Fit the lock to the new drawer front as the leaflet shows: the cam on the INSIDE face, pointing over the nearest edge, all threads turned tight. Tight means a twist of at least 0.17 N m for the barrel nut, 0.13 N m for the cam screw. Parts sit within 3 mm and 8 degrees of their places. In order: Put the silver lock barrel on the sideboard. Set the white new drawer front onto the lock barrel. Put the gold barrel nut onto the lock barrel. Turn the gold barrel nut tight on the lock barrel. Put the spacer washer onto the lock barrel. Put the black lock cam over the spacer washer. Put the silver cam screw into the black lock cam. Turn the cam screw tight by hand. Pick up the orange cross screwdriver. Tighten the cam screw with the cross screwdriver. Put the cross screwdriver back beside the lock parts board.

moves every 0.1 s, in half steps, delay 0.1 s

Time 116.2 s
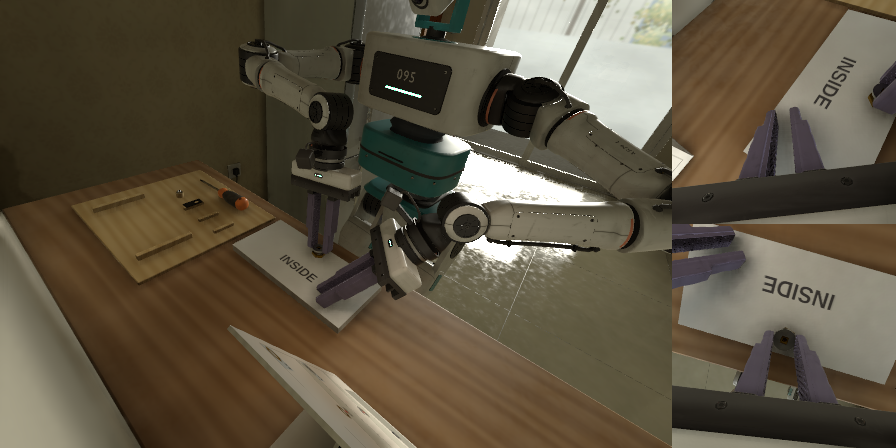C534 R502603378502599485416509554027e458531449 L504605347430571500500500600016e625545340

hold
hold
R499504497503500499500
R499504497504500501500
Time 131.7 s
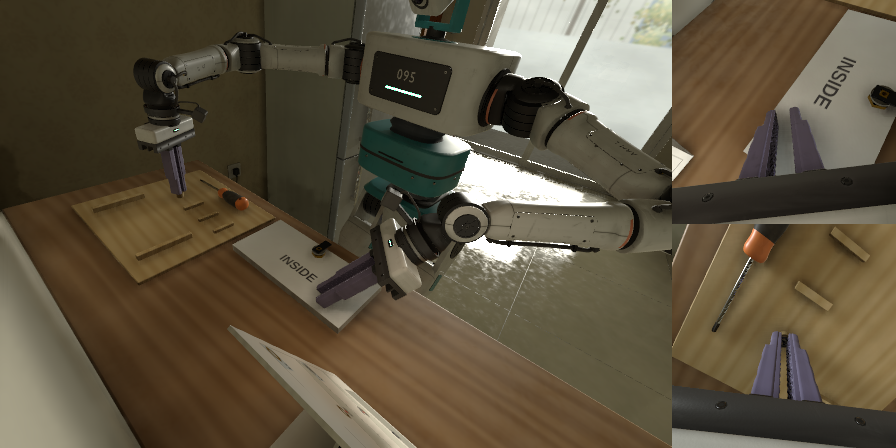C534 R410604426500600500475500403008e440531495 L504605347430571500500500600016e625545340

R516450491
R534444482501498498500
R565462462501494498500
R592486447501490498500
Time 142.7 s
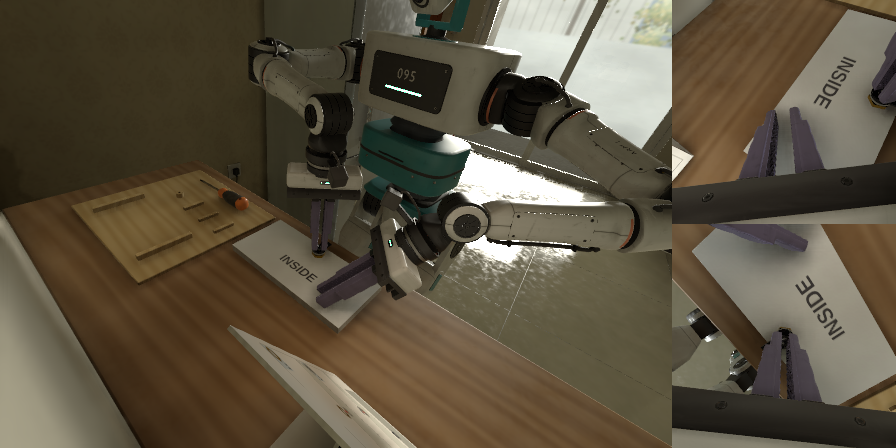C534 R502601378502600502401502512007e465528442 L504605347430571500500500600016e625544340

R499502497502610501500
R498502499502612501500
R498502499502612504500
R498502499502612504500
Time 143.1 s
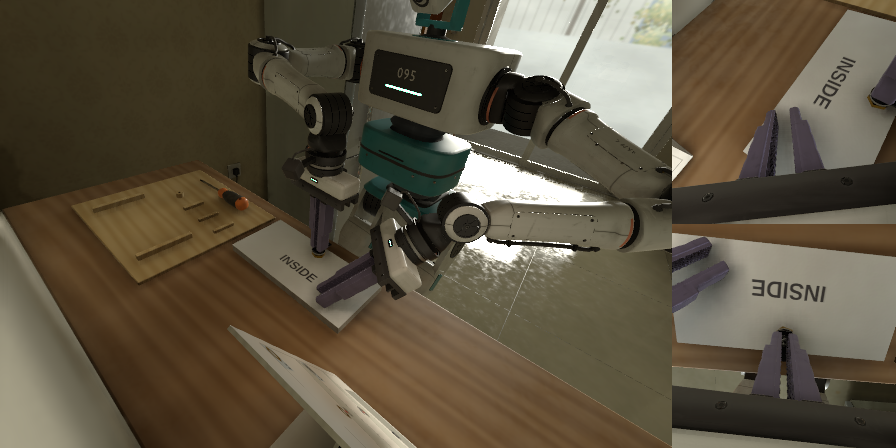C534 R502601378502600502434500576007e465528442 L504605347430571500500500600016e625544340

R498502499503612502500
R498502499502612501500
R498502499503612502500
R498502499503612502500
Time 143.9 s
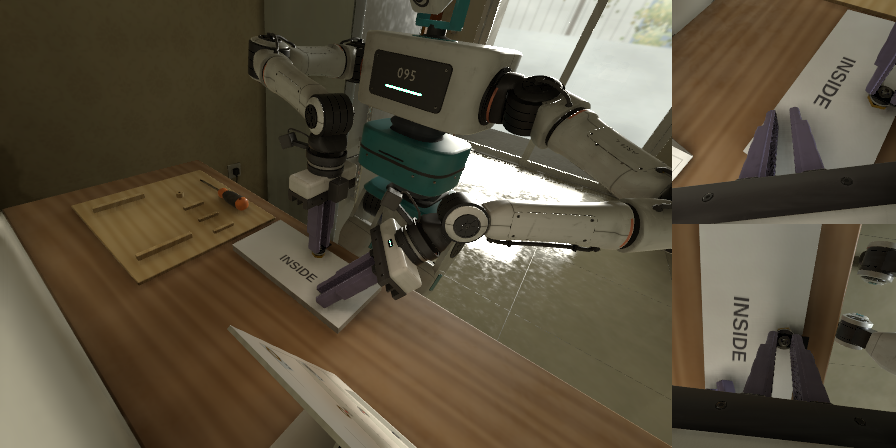C534 R502601378502600502567498574017e465527442 L504605347430571500500500600016e625544340

hold
hold
R501502498500452500500
R501502498498406499500
R500502500498390499500
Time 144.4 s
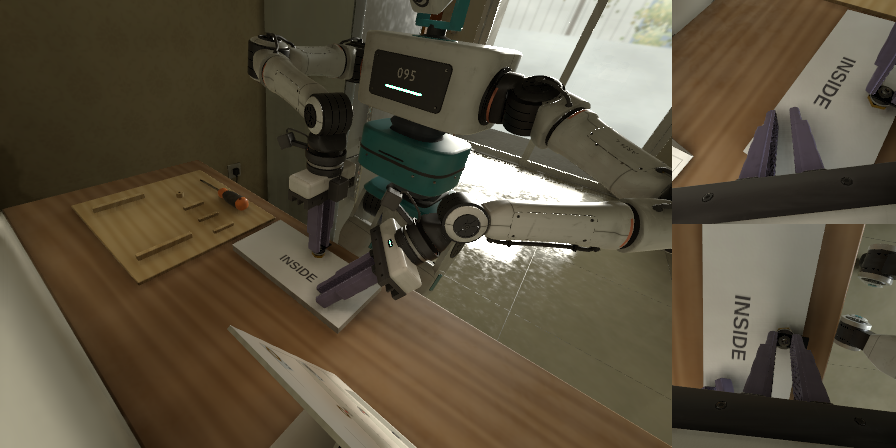C534 R502601378502600502556497583017e465527442 L504605347430571500500500600016e625544340

R498500499499390497500
R498500499499388497500
R500502500497388498500
R500502500497388498500
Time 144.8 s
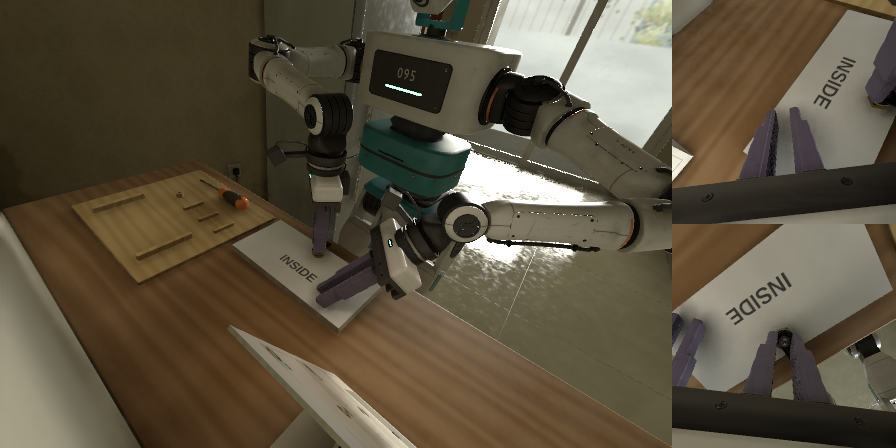C534 R502601378502600502466498594017e465528442 L504605347430571500500500600016e625544340

R501500498498388496500
R499500497499388497500
R498502499498388499500
R500502500497388498500
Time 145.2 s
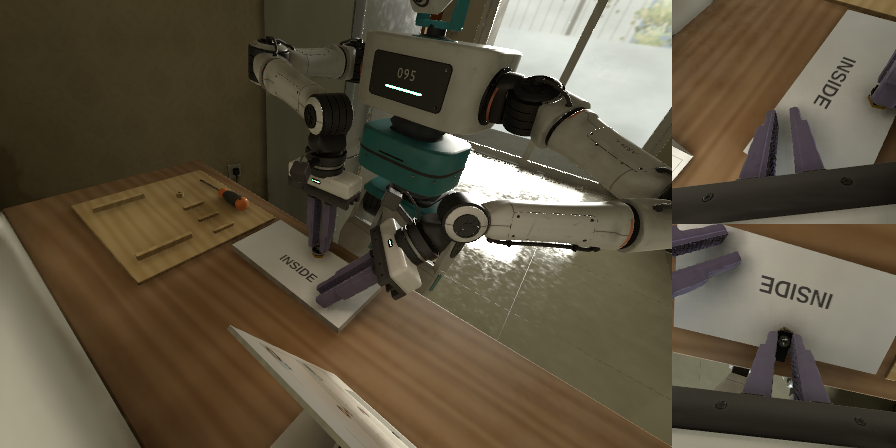C534 R502601377502600502412501547017e465528442 L504605347430571500500500600016e625544340

R500500500498388496500
R498500499499388497500
R498502499498388499500
R501502498497388498500
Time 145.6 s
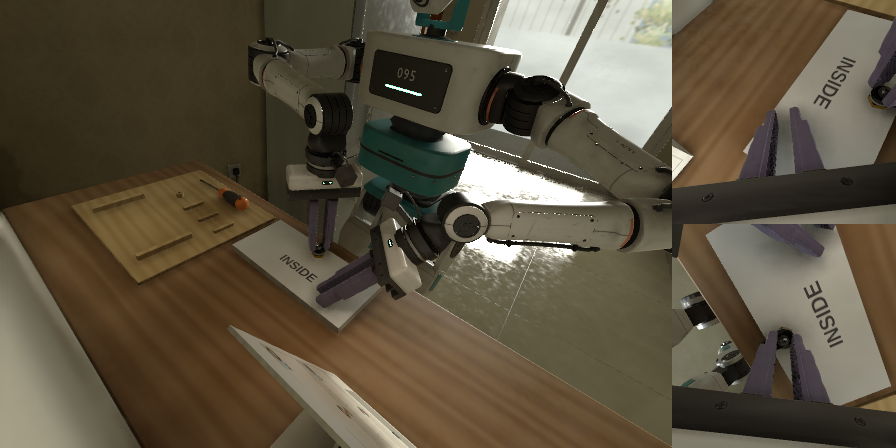C534 R502601378502600502411503455017e465529442 L504605347430571500500500600016e625544340

R500500500498390496500
R498500499499390497500
R498502499498388499500
R501502498497388498500
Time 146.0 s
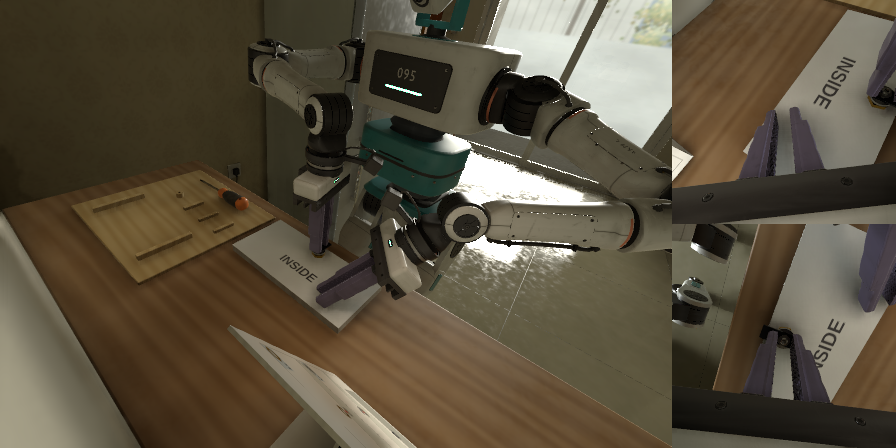C534 R502601378502600502474503404017e465529442 L504605347430571500500500600016e625544340

R500500500498388496500
R498500499499388497500
R499500497498388499500
R501500498498388499500
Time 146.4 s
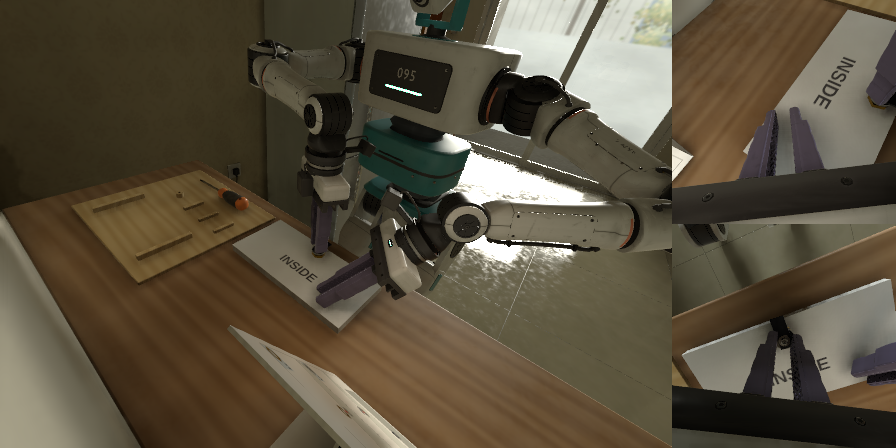C534 R502601378502600502546501411017e465530442 L504605347430571500500500600016e625544340

R500502500498388499500
R500502500498388499500
R498500499499396497490
R498500499499436497500
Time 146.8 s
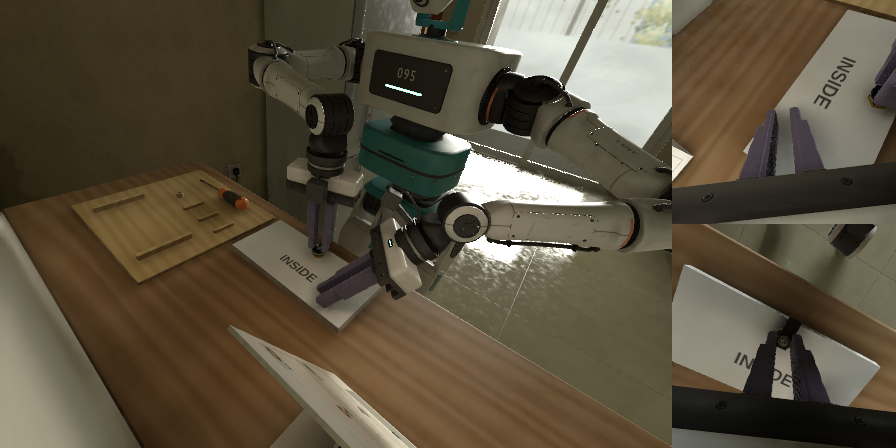C534 R502601378501600502597499475017e465530442 L504605347430571500500500600016e625544340

R500502500500478500500
R500502500500496500500
hold
hold
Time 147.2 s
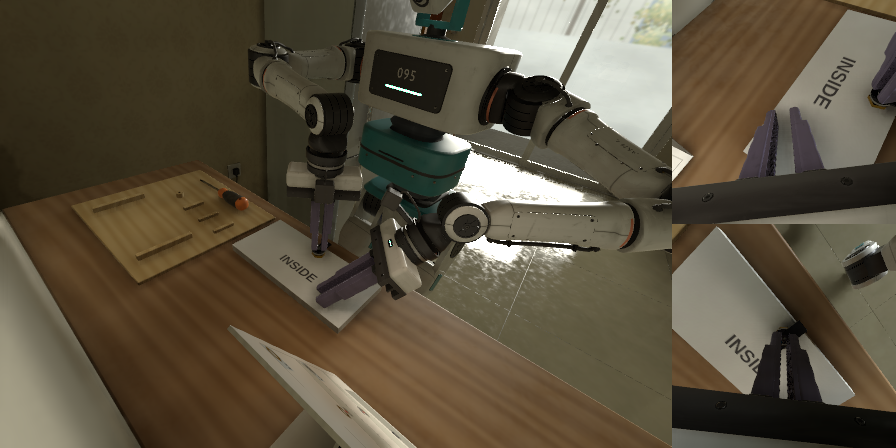C534 R502601378502600502600498504008e465530442 L504605347430571500500500600016e625544340

hold
hold
R500502500502548501500
R500502500502594501500
R500502500503610502500
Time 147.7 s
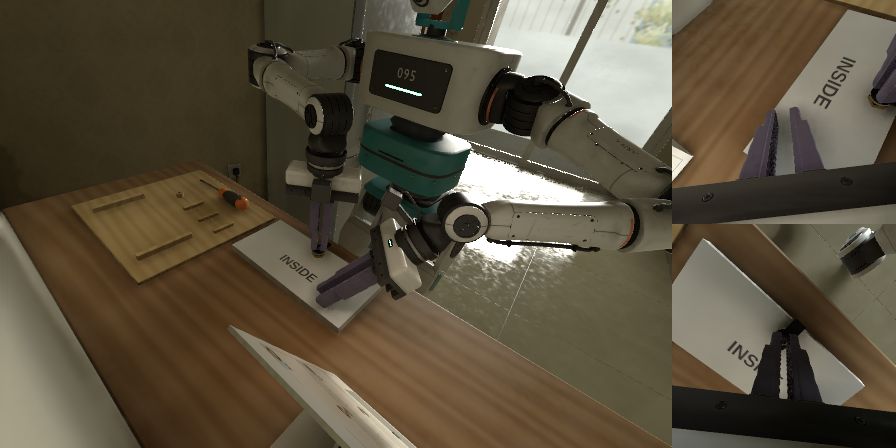C534 R502601378502600502598499480008e465530442 L504605347430571500500500600016e625544340

R500502500503612502500
R500502500503612502500
R500502500502612501500
R500502500502612501500
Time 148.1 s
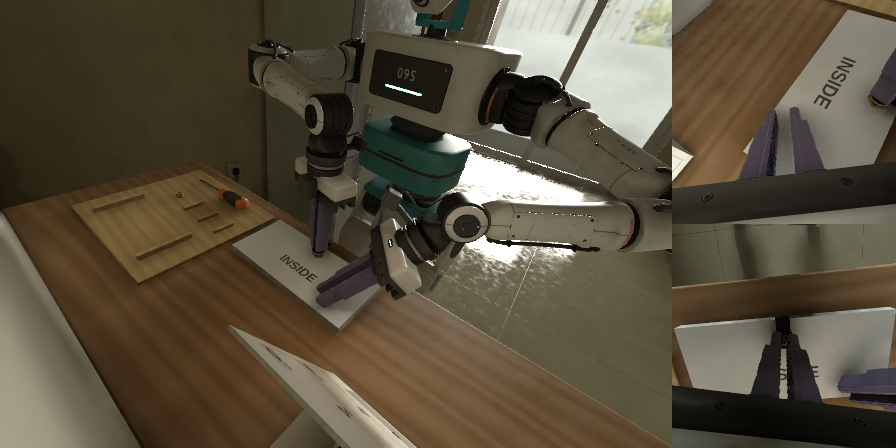C534 R502601378502600502550501414008e465530442 L504605347430571500500500600016e625544340

R500502500503612502500
R501502498503612502500
R501502498502612501500
R501502498502612501500
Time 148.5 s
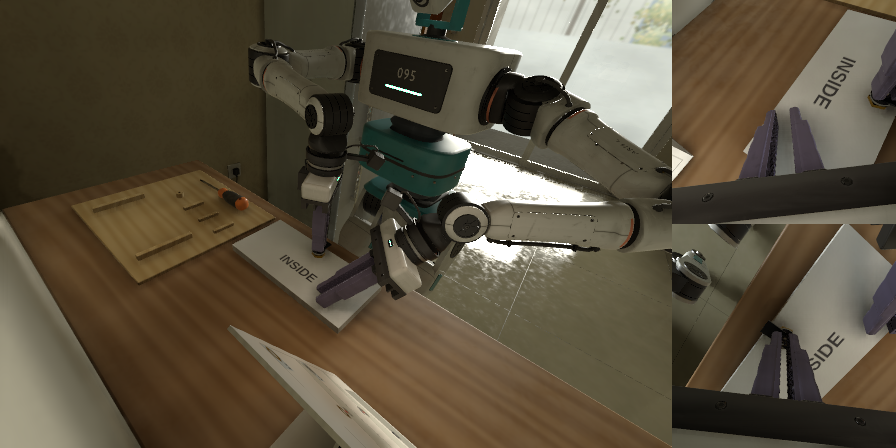C534 R502601378502600502459503409008e465530442 L504605347430571500500500600016e625544340

R499502497502612501500
R499502497502612504500
R499502497502612504500
R499502497502612501500
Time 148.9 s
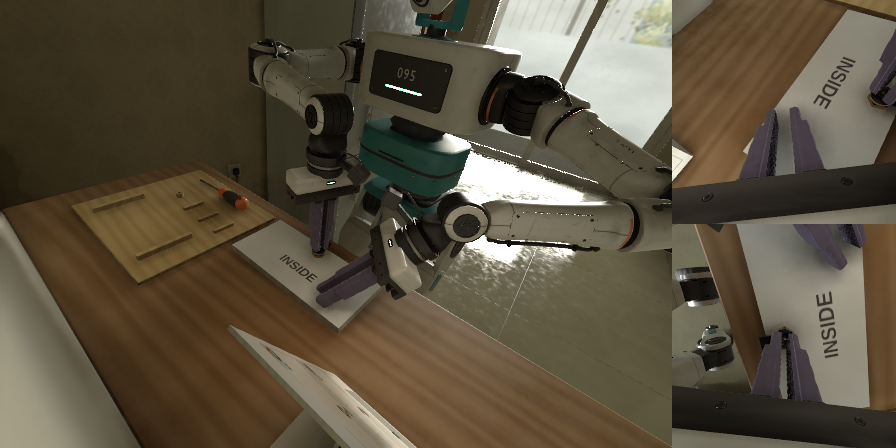C534 R502601378501600503405502470008e465529442 L504605347430571500500500600016e625544340

R499502497502612501500
R499502497501612503500
R498502499501612503500e499490502 Le498504499
R498502499501612503500
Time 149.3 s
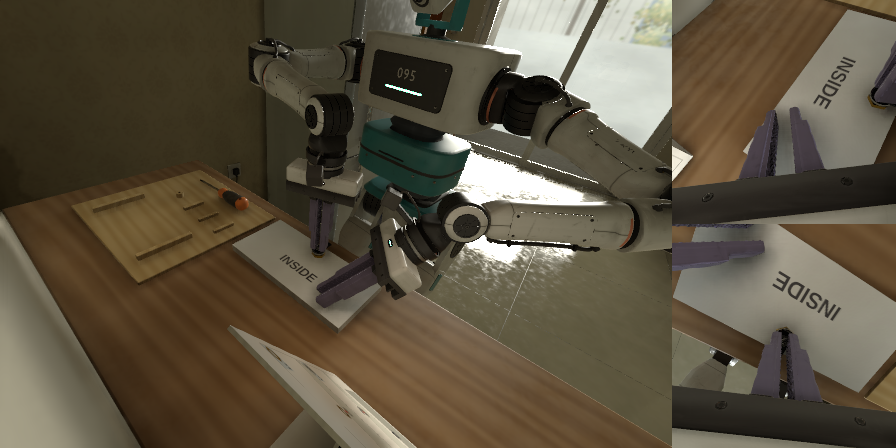C534 R502601378502600502414501551008e465528442 L504605347430571500500500600016e625545340

R498502499503612502500
R498502499503612502500
R498502499501612503500
R498502499501612503500
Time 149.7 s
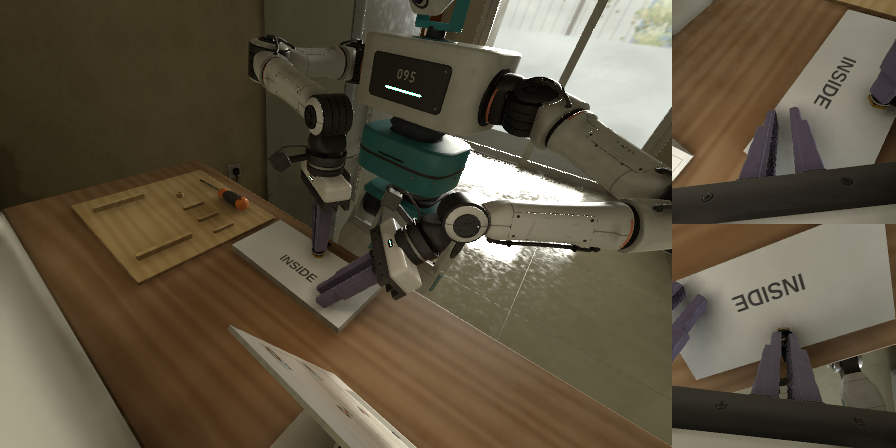C534 R502601378502600502481499598008e465527442 L504605347430571500500500600016e625545340

R498502499503612502500
R498502499503612502500
R498502499503604502509
R498502499502566501500
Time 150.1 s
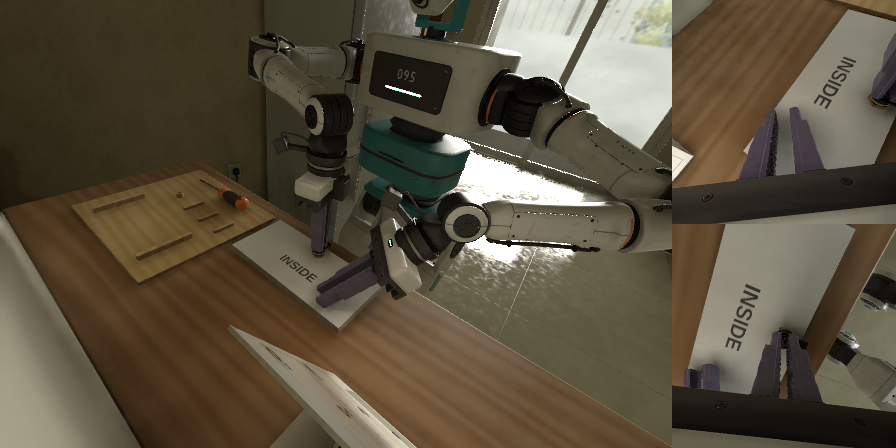C534 R502601378502600502552497586008e465527442 L504605347430571500500500600016e625545340

hold
hold
hold
R501500498
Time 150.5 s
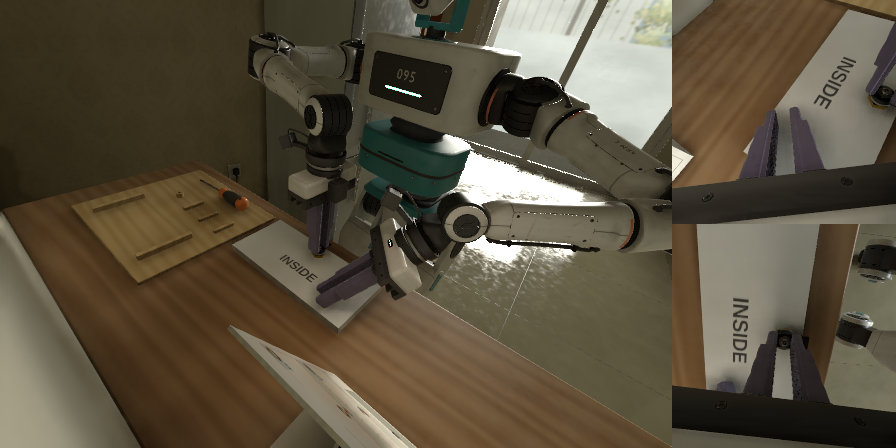C534 R502602378502600502567497574017e465526442 L504605347430571500500500600016e625545340

hold
hold
hold
R500500500498454499500
R500500500498408499500
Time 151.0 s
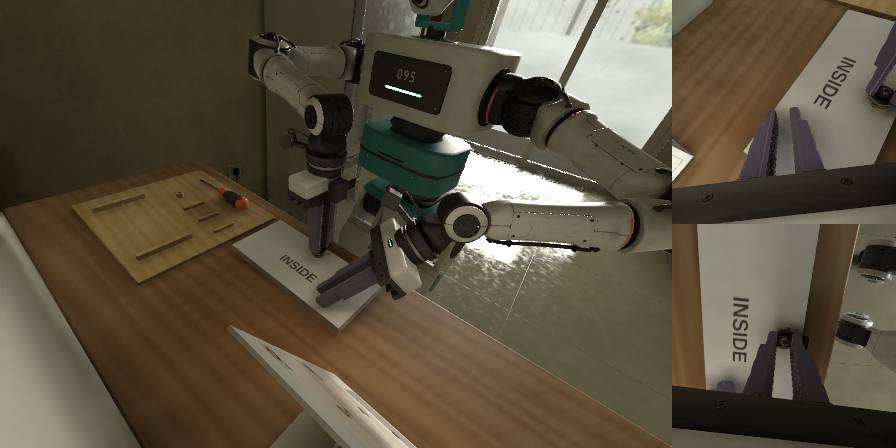C534 R502601377502600502556497583017e465526442 L504605347430571500500500600016e625545340

R500502500498390499500
R500502500499388497500
R498502499498388496500
R499502497498388496500
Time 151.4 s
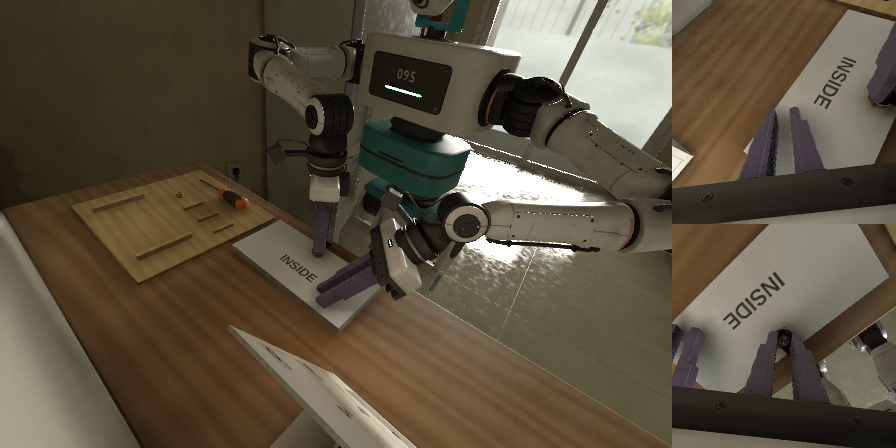C534 R502601378502600502487498599017e465527442 L504605347430571500500500600016e625545340

R498500499497388498500
R500500500497390498500
R500500500498390499500
R499502497498388499500
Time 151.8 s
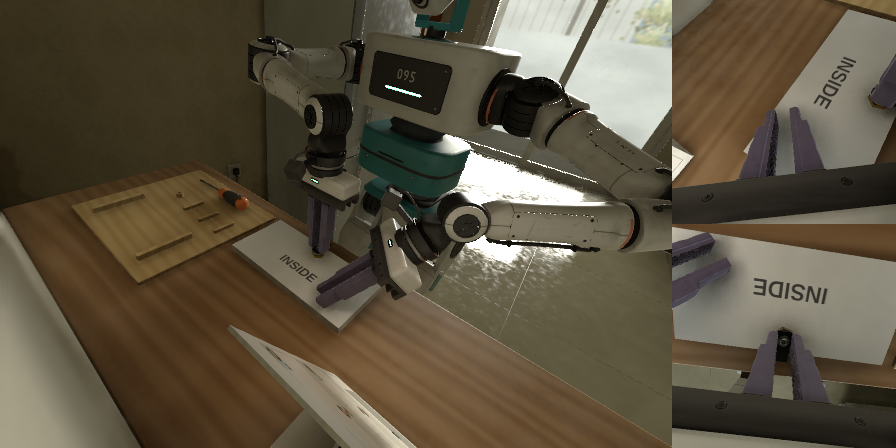C534 R502602378502600502418501557017e465528442 L504605347430571500500500600016e625545340

R499502497497388498500
R500500500498388496500
R500500500499388497500
R498502499498390499500
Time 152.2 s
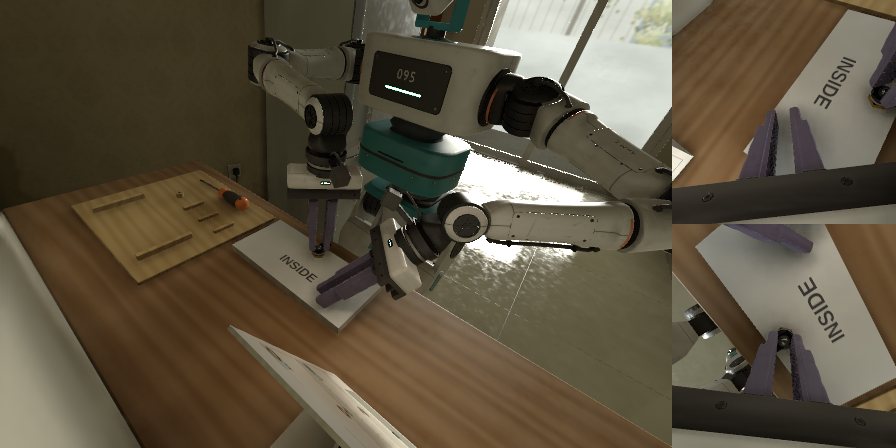C534 R502601378502600502403503476017e465529442 L504605347430571500500500600016e625545340

R498502499498390499500
R500500500499388497500
R501500498498388496500
R501502498498388496500
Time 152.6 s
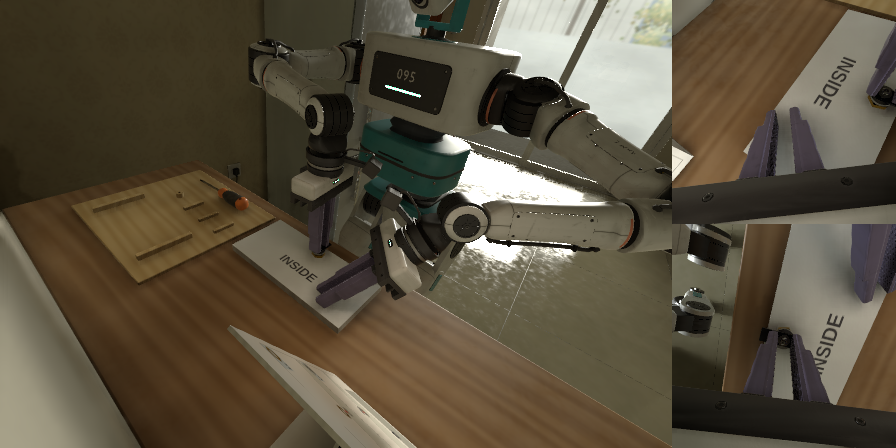C534 R502601378502600502453503412017e465529442 L504605347430571500500500600016e625545340

R498502499498388499500
R498500499498390499500
R500500500499390497500
R500500500498388496500
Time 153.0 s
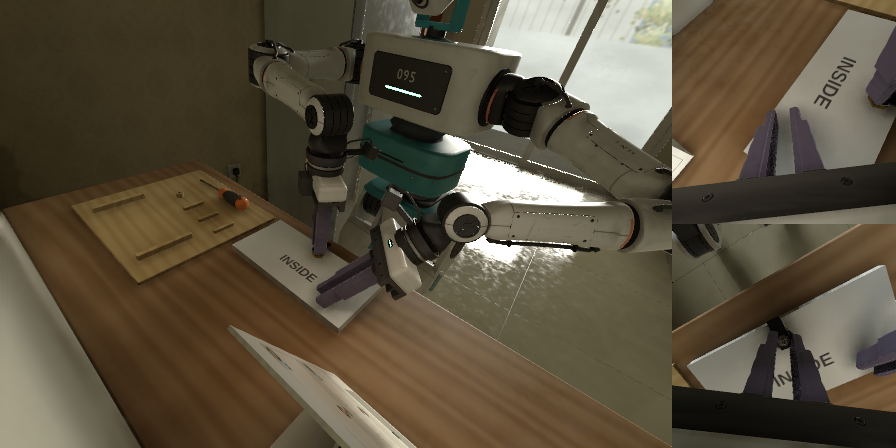C534 R502601378502600502534501406017e465530442 L504605347430571500500500600016e625545340

R501500498497388498500
R498502499498388499500
R498502499498388499500
R498500499499398497491
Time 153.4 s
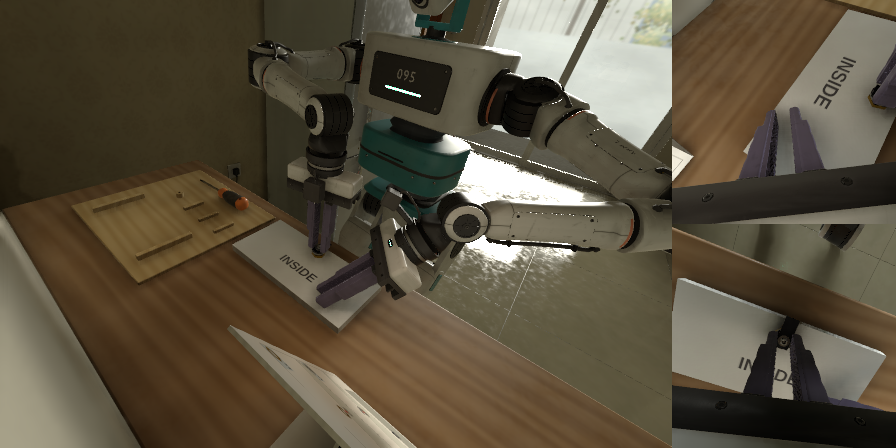C534 R502602378502600502596499473017e465530442 L504605347430571500500500600016e625545340

R500500500498436499500
R501502498500476500500
hold
hold
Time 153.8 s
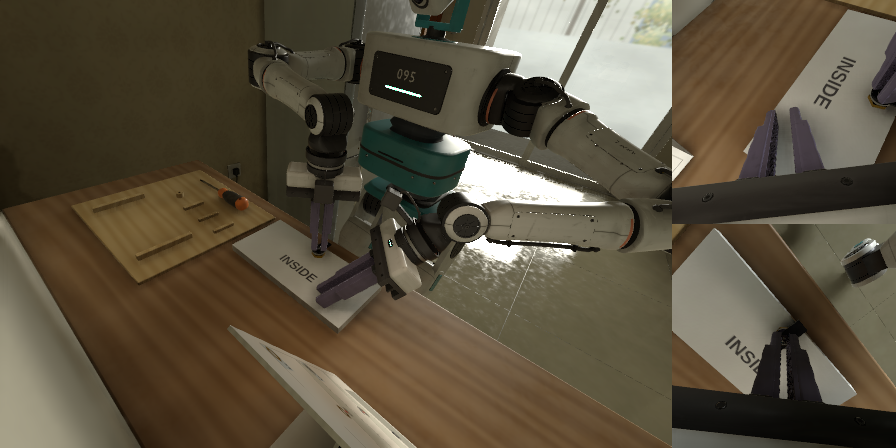C534 R502601378502600502600498502008e465530442 L504605347430571500500500600016e625545340

hold
R500502500500548500500
R500502500502594501500
R500502500503610502500
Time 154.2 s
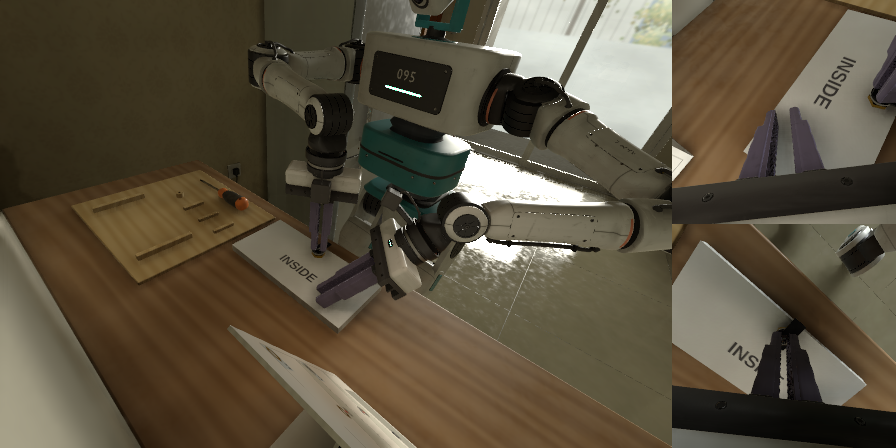C534 R502601378502600502595499468008e465530442 L504605347430571500500500600016e625545340

R500502500503612502500
R500502500502612501500
R500502500502612501500
R500502500503612502500
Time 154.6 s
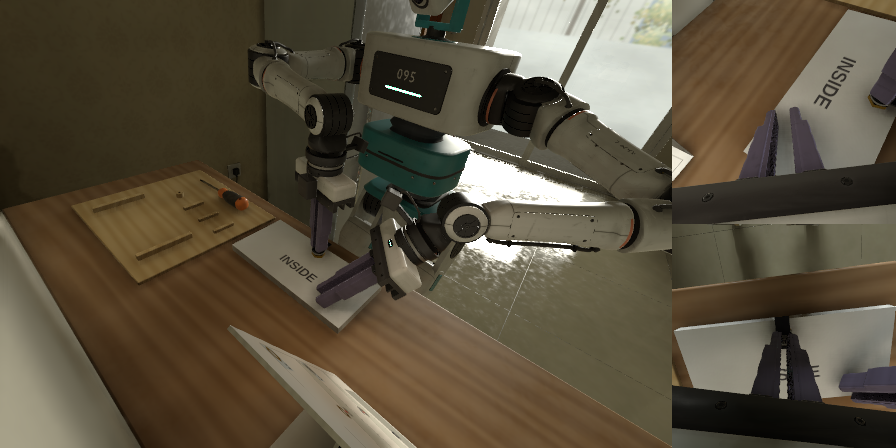C534 R502601378502600502539501408008e465530442 L504605347430571500500500600016e625545340

R500502500503612502497
R501502498502610501500
R501502498502610501500
R501502498502612501500
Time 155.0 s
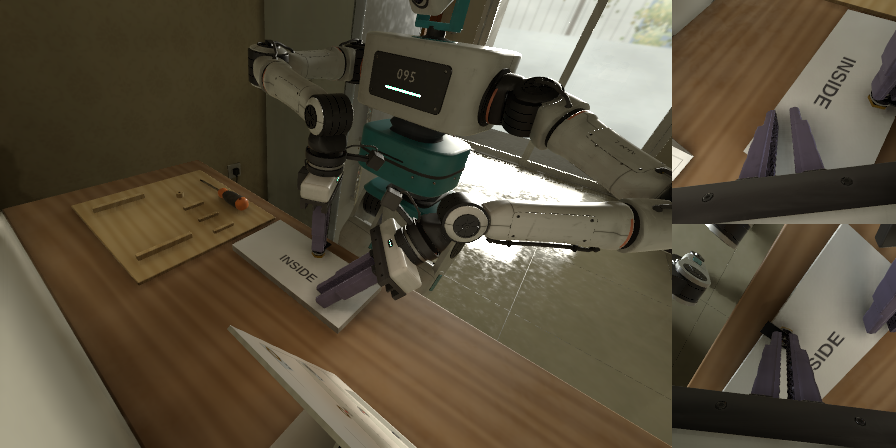C534 R502601378502600502468502405007e465530442 L504605347430571500500500600016e625545340

R501502498503612502500
R501502498503612502500
R499502497501612503500
R499502497501612503500
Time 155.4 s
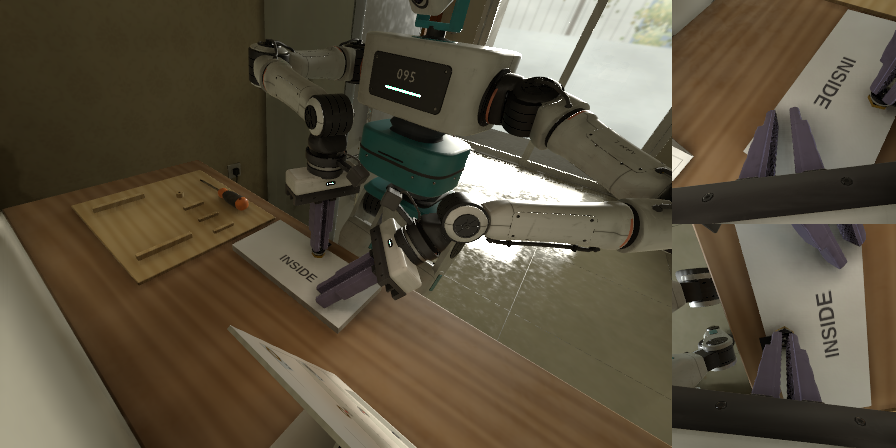C534 R502602378502600503408503462007e465529442 L504605347430571500500500600016e625545340

R499502497502610501500
R499502497502610501500
R499502497501612503500
R499502497502612504500e503490499
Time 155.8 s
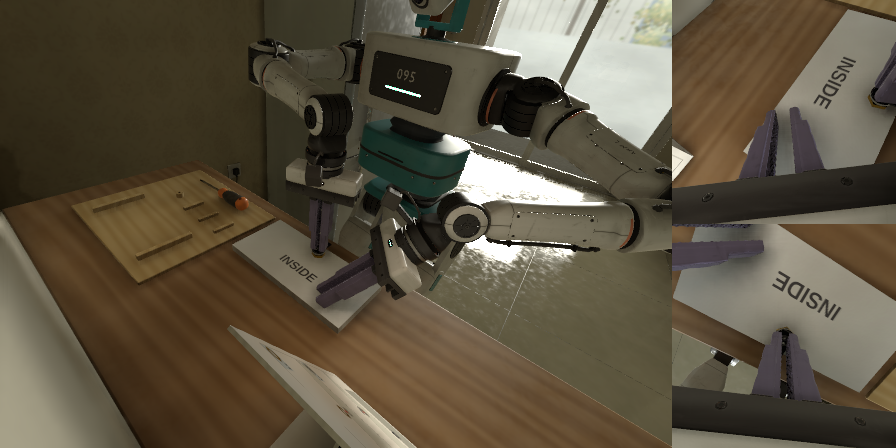C534 R502602378502600502410501543007e465529442 L504605347430571500500500600016e625545340

R498502499503612502500
R498502499502612501500
R499502497501612503500
R498502499502612504500
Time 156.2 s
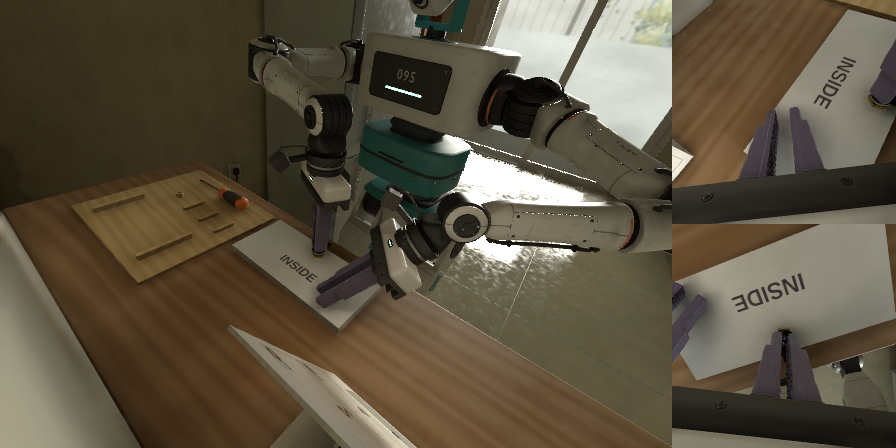C534 R502602378502600502482498598007e465527442 L504605347430571500500500600016e625545340

R498502499503612502500
R498502499502612501500
R498502499501604503510
R498502499502564501500
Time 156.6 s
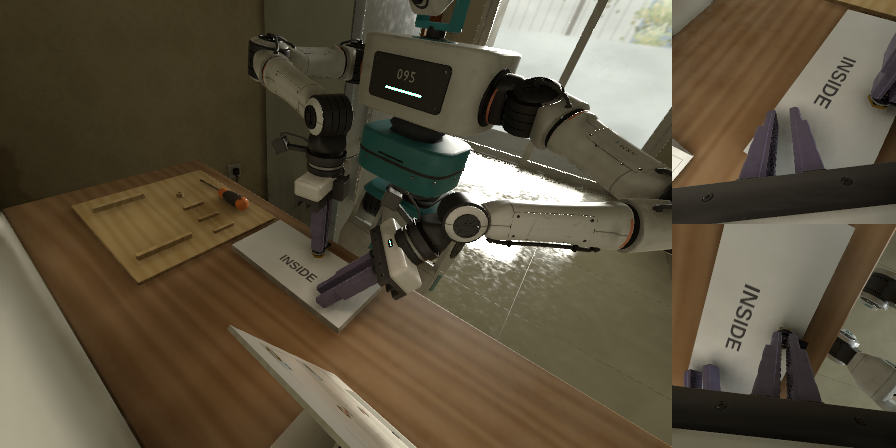C534 R502602378502600502560498580007e465527442 L504605347430571500500500600016e625545340

R498502499502522501500
hold
hold
hold
R500500500498454499500
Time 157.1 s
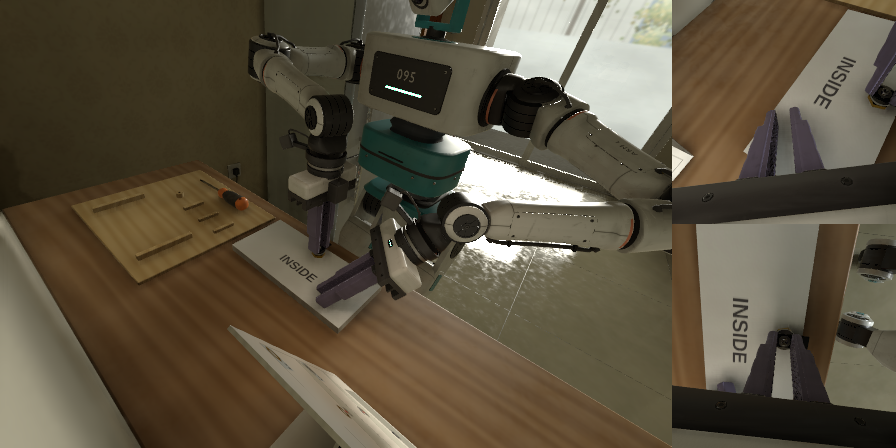C534 R502602378502600502567497574017e465526442 L504605347430571500500500600016e625545340

R500500500499406497500
R500500500499390497500
R501502498497390498500
R501502498497388498500
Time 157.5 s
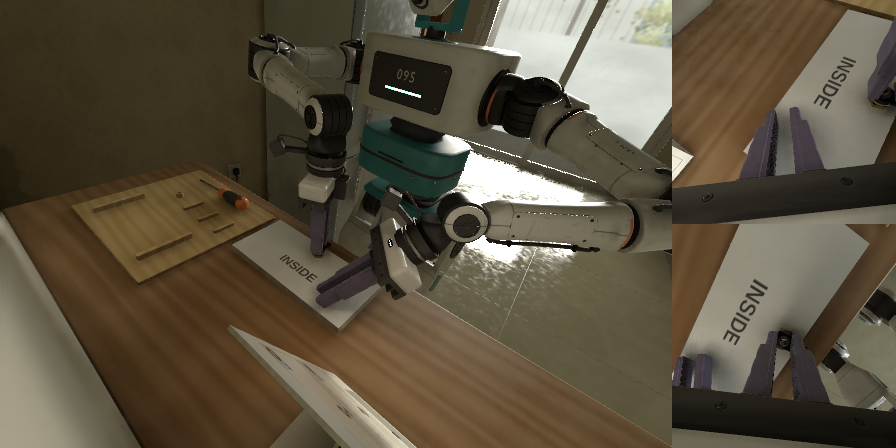C534 R502602378502600502509498600017e465527442 L504605347430571500500500600016e625545340

R498500499498388499500
R498500499498388499500
R499502497499388497500
R500502500498390496500
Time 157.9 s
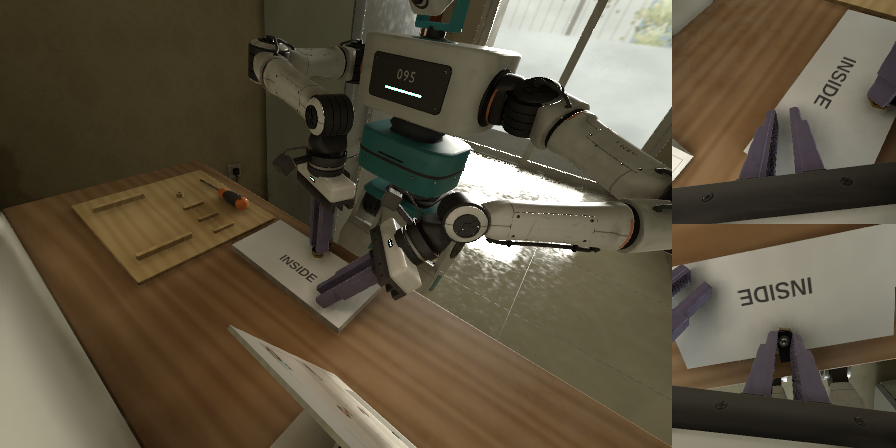C534 R502602378501600502431499573017e465528442 L504605347430571500500500600016e625545340

R500500500498390496500
R498500499497388498500
R499502497498388499500
R500502500498388499500
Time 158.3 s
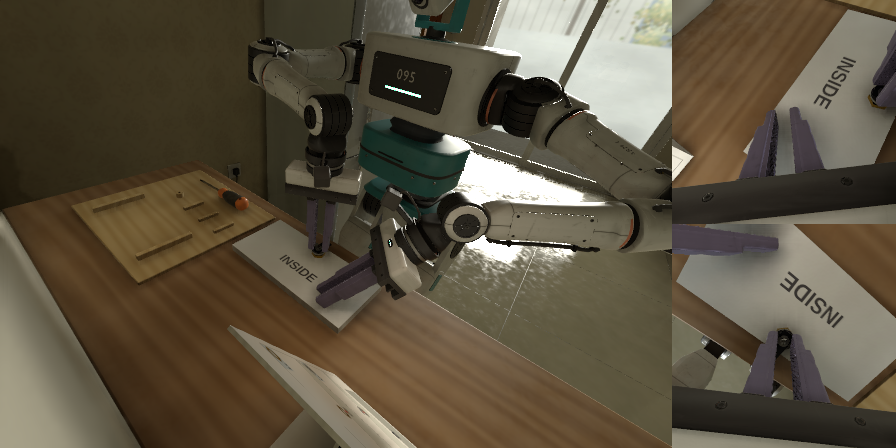C534 R502602378502600502400502497017e465529442 L504605347430571500500500600016e625545340

R500500500499388497500
R498500499498390496500
R501502498498390496500
R500502500498388499500
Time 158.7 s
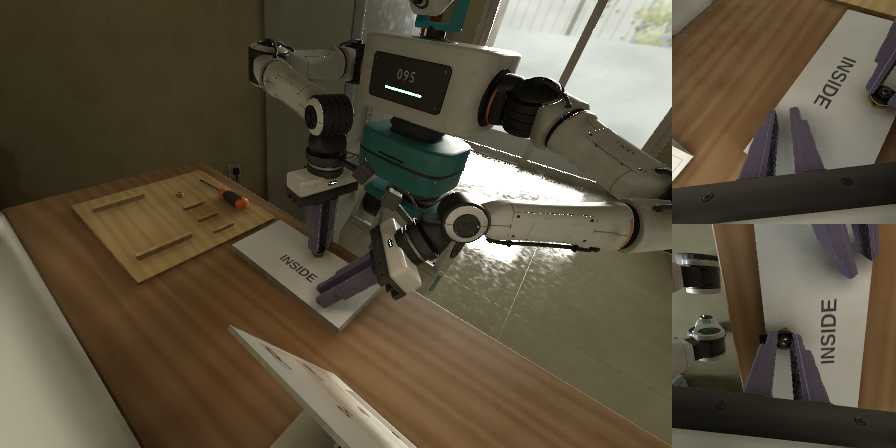C534 R502602378502600502435503424017e465530442 L504605347430571500500500600016e625545340

R500500500498388499500
R498500499498388496500
R498502499498388496500
R499502497498390499500
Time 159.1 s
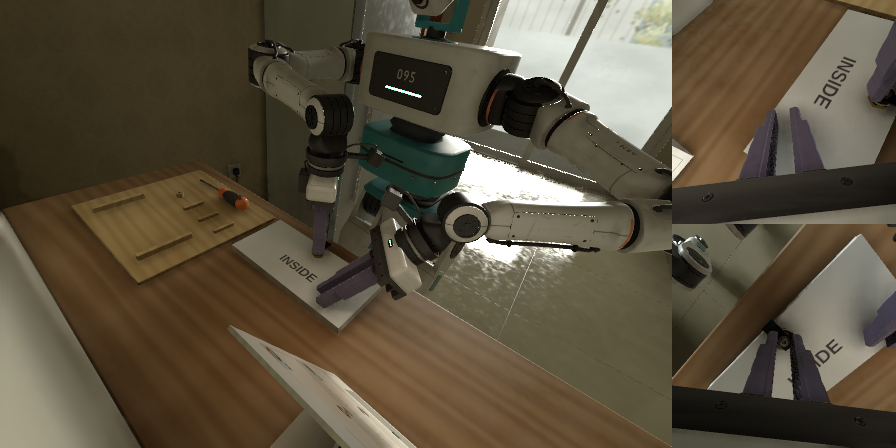C534 R502602378502600502514502401017e465530442 L504605347430571500500500600016e625545340

R501500498498390499500
R500500500498388499500
R500500500499388497500
R498500499499388497500
